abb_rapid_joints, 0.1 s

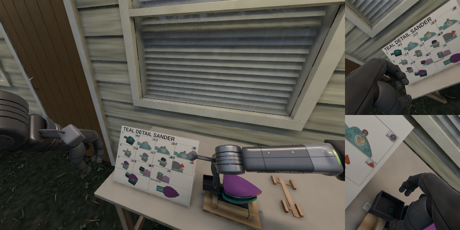R joints 105 43 -111 120 54 -80 99, 467 -176 145, -1 -3 -100, 96 -28 0, 60, tips 15 9 125, 24 84 125, 6 84 125, -10 40 66, -21 39 59. L joints 115 68 -82 133 86 -84 56, 372 222 323, 0 0 -100, -98 18 0, 19, tips 15 -30 124, 24 -63 125, 7 -64 125, -10 -41 66, -21 -39 60. Torso joints 295. Base. Camera 104 0 615, 89 -1 -46, -1 -100 0
T_ROB_R: MoveAbsJ [104.6,42.7,-111.3,119.7,54.3,-79.9,99.4], vmax, fine, tool0;
T_ROB_R: g_MoveTo 60.3;
T_ROB_R: Set_thumb [14.6,8.8,124.7];
T_ROB_R: Set_index [23.9,84.1,125.3];
T_ROB_R: Set_middle [6.0,84.3,125.3];
T_ROB_R: Set_ring [-9.5,39.9,65.6];
T_ROB_R: Set_little [-21.5,39.1,59.3];
T_ROB_L: MoveAbsJ [115.4,67.9,-82.2,132.9,85.6,-84.5,56.3], vmax, fine, tool0;
T_ROB_L: g_MoveTo 18.9;
T_ROB_L: Set_thumb [15.2,-29.6,124.3];
T_ROB_L: Set_index [23.9,-63.2,124.9];
T_ROB_L: Set_middle [6.6,-63.9,124.8];
T_ROB_L: Set_ring [-10.2,-40.7,66.3];
T_ROB_L: Set_little [-21.4,-39.2,59.6];
Set_torso [295.1];
Set_base [0.0,0.0,0.0];

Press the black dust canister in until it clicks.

T_ROB_R: MoveAbsJ [103.2,43.2,-112.3,119.4,52.3,-77.9,96.8], vmax, fine, tool0;
T_ROB_R: g_MoveTo 60.2;
T_ROB_R: Set_thumb [14.7,9.5,124.7];
T_ROB_R: Set_index [23.9,83.6,125.3];
T_ROB_R: Set_middle [6.0,83.8,125.3];
T_ROB_R: Set_ring [-9.5,39.9,65.7];
T_ROB_R: Set_little [-21.1,39.0,58.9];
T_ROB_L: g_MoveTo 19.3;
T_ROB_L: Set_thumb [15.3,-29.4,124.4];
T_ROB_L: Set_index [23.7,-63.8,125.5];
T_ROB_L: Set_middle [6.6,-63.9,124.7];
T_ROB_L: Set_ring [-10.3,-40.9,66.3];
T_ROB_L: Set_little [-20.8,-38.8,59.3];
